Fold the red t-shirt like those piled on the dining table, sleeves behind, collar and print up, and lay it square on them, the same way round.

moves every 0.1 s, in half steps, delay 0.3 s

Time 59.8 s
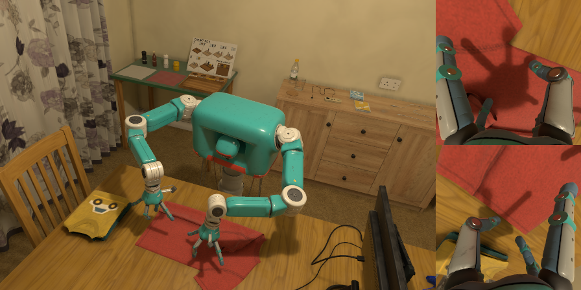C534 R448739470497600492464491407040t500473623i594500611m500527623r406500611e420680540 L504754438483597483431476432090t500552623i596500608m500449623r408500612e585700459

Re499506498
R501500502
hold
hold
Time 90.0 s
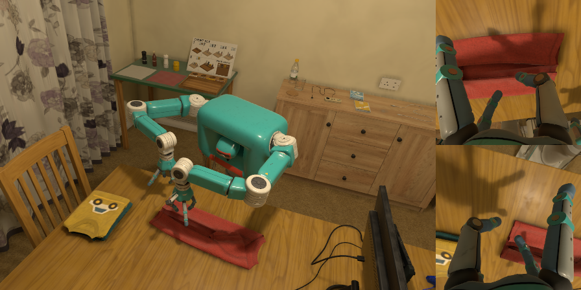C534 R457736521500600500566500425036t500475623i592500612m500524623r406500610e412680578 L479736475502600501402502480036t500525623i596500608m500475623r405500610e549688458

R518512472498466501500 L458506500499520503500
R516514473500468500500 L459510502498520501500
R517516475500470500500 L458518505498518501500
R516518476500472500500 L459524506498518501500
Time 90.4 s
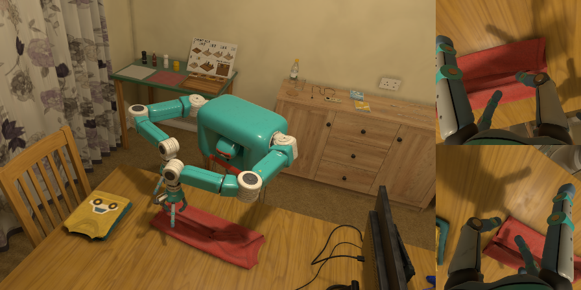C534 R460739514500600500583500444036t500475623i592500612m500524623r406500610e416683572 L469738474500600501400501497036t500525623i596500608m500475623r405500610e542688462

R517520478500474500500 L463528509500516500500
R515524479500476500500 L465530508500514500500
R515528479498476501500r496500496 L466528509499514503500r498500498
R525528480497476499500 L465522515499510503500
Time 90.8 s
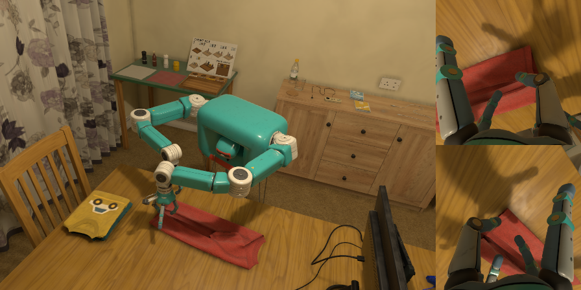C534 R463743509500600500593500464036t500475623i592500612m500524623r406500610e420685566 L460743475500600500401500511036t500525623i596500608m500475623r405500610e534689469

R532514483499480498500r496500497 L470510521501502502500
R534500491500482500500r495500496 Lr492500493
R501494502499500503500r495500495 L504492502499496498500r491500492
R499492503r494500494 L506492501r490500490
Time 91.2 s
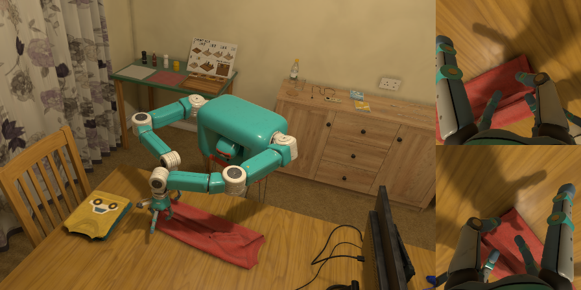C534 R462750505500600500596500472036t500475623i592500612m500524623r408500612e421690564 L456750474500600500403500524036t500525623i596500608m500475623r411500615e529692474

L503496501497490495500r491500491
Rr497500497 Lr497500497
Rr501500500 Lr500500499
Rr500500499 L501496502499498498500
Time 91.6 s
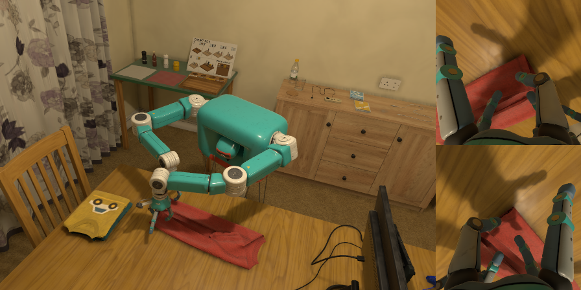C534 R462750505501600499595499470036t500475623i592500612m500524623r406500610e420690565 L456750474499600501403499526036t500525623i596500608m500475623r406500610e530692474

R504496502500502500500 L501496502499504498500
R505496504500508500500r496500496 L501496502500508500500r496500496
R503498505501510502500r495500495 L499498503500510500500
R503498505501512502500 L499498503500512500500r495500495
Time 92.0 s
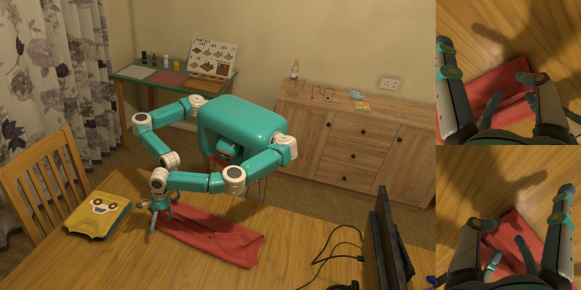C534 R462750505500600500596500471036t500475623i592500612m500524623r408500612e421690565 L456750474500600500403500525036t500525623i596500608m500475623r407500612e529692475

R504498502500514500500 L499498503500516500500
R504498502500516500500r496500497 L499498503500516500500r496500497
R507500503501516502500 L498500504499516498500
R507500503501516502500 L496500505499518498500
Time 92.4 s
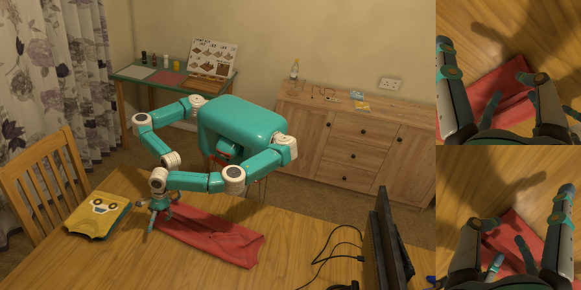C534 R463750506500600500593500463036t500475623i592500612m500524623r407500612e421690564 L456750474500600500406500534036t500525623i596500608m500475623r407500611e529692475

R508500502500516500500 L495500503500518500500
R510504501498516501500 L495502503500518500500
R512508500498514501500 L493506504500518500500
R511512498500514500500 L493510504500516500500
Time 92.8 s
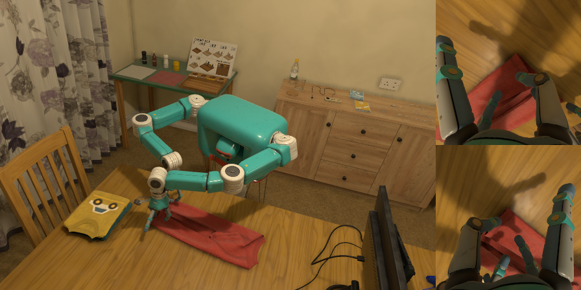C534 R464750506499600501588501452036t500475623i592500612m500524623r404500609e422691564 L455750475501600499411501546036t500525623i596500608m500475623r404500609e527692476

R510516496500514500500 L495516503500514500500
R508520497500510500500 L497522502500512500500
R503522501 L498526501
R501520502500502500500 L501524502
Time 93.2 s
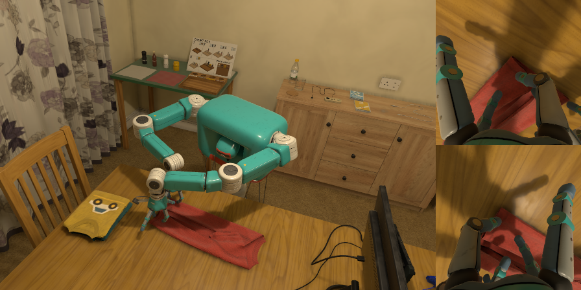C534 R466753506499600501582501443036t500475623i592500612m500524623r404500609e423692563 L454753475501600500417501556036t500525623i596500608m500475623r403500608e526692479

L501512502
hold
hold
Rm500501500
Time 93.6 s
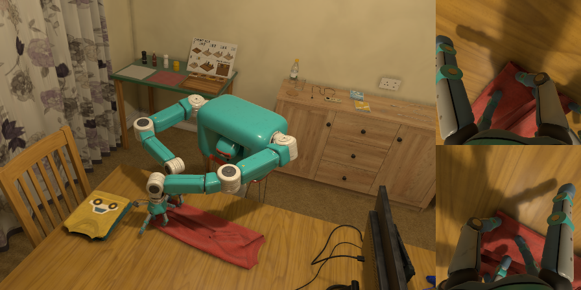C534 R466757505499600501580501440035t500475623i592500612m500524623r404500609e424695562 L453758476501600500420501560036t500525623i596500608m500475623r403500608e525695480

R501500502
R501502502 L501500502
R501504502
Rm500501501
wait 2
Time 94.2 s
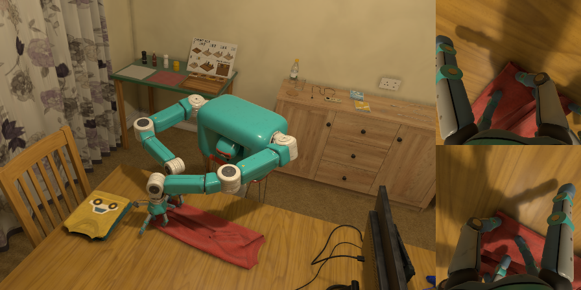C534 R466758505499600501580501440035t500475623i592500612m500524623r404500609e424695562 L453758476501600500420501560036t500525623i596500608m500475623r403500608e525696481

Rt500504500m500496500 L502498499t500494500m500505500
R503502501 L503498498
R504502500t500504500m500496500 L504498500t500494500
R504502500t500504500m500496500 L504498500t500494500m500505500
R504502500t500504500m500496500 L504498500t500494500m500505500
R504502500t500504500 L504498500t500494500m500505500
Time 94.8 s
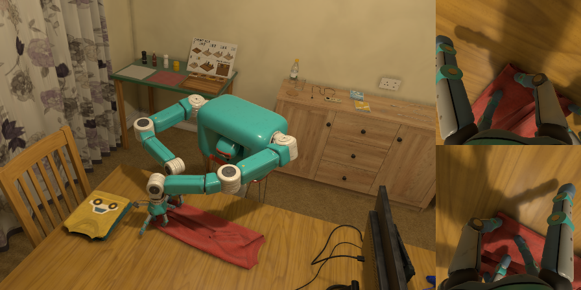C534 R467758505499600500580501440031t500478623i592500612m500522623r404500609e424695562 L453759475501600500420501560030t500521624i596500608m500478623r403500608e525696480

R504502500t500504500m500496500 L504498500t500494500m500505500
R504502500t500504501 L504498500t500494500m500505500
R504502500t500504501m500496501 L504498500t500494500m500505500
R504502500t500504500 L503496498t500494499m500506500
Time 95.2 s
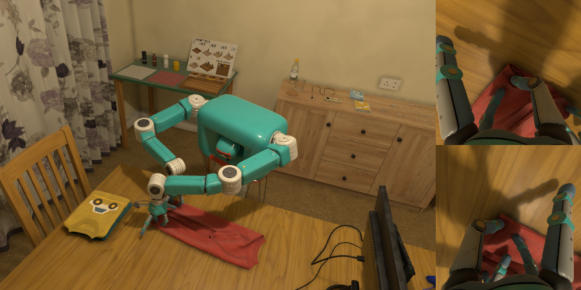C534 R467758505499600501580501440023t500482623i592500612m500518623r404500609e424695561 L454759475501600500420501560018t500514624i596500608m500483623r403500608e526696479

R506502501t500505500m500496501 L503496498t500494499m500506499
R506502501t500505500m500495500 L504498500t500494499m500506499
R504502500t500505500m500495500 L504498500t500495500m500506500
R504504500t500506500m500494500 L504498500t500494499m500506499
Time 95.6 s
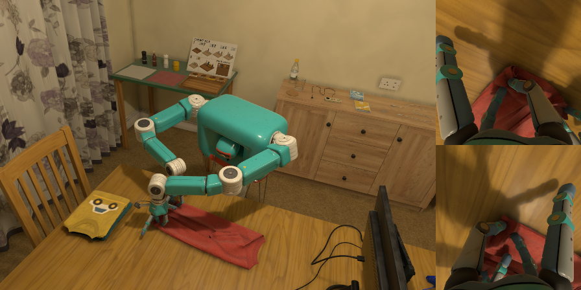C534 R468758505499600501580501440015t500486623i592500612m500515623r404500609e425695561 L455759475501600500420501560006t500508624i596500608m500488624r403500608e526696478

R504504500t500506499m500494499 L504498500t500494499m500508500
R504504500t500501499m500493499 L504498500t500496498m500510500
Rt500507496m500490495 Lt500485491i498500502m500521488r502500502
Rt500518489i501500499m500476484r503500502 Lt500474482i495500504m500533473r505500504
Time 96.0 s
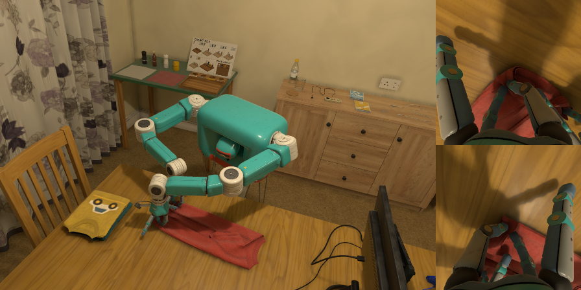C534 R469757504499600500580501440007t500491624i592500612m500511624r404500609e425696561 L456759475501600500420501560001t500505625i596500608m500490625r403500608e527696477

Rt500526481i499500501m500467471r505500504 Lt500466474m500539459
Rt500527479i496500503m500465468r505500504 Lt500468475i495500504m500540461r505500504
Ri496500503r505500504 Li495500504r505500504
Rt500526480i496500503r505500504 Li495500504r505500504
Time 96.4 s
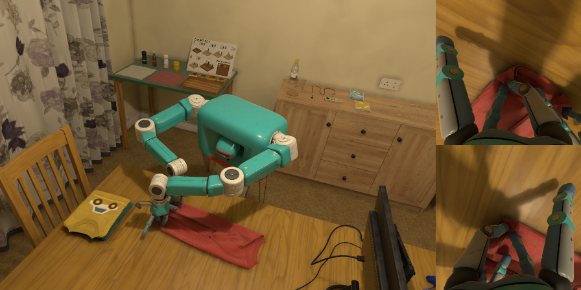C534 R469757504499600500580501440002t500492623i592500612m500508623r404500609e426696560 L456758474501600500420501560000t500505625i595500610m500492627r405500610e528696477

Ri495500503r505500504 Li494500504r506500504
Rr506500504 Li494500504r506500504
Rr506500504 Li494500504r506500504
Ri496500502r506500504 Li494500503r506500503
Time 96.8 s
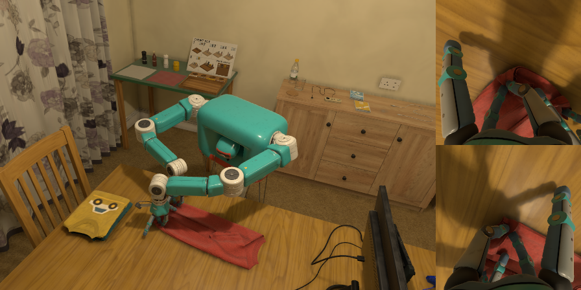C534 R469758504499600500580501440001t500493623i588500615m500508623r410500614e426696560 L456758474501600500420501560000t500504625i589500614m500491626r411500614e528696477

Ri495500503r506500503 Li495500503
Ri495500503r504500502
Ri496500502 Li497500502r504500502
Rr503500501 Li498500501r504500502
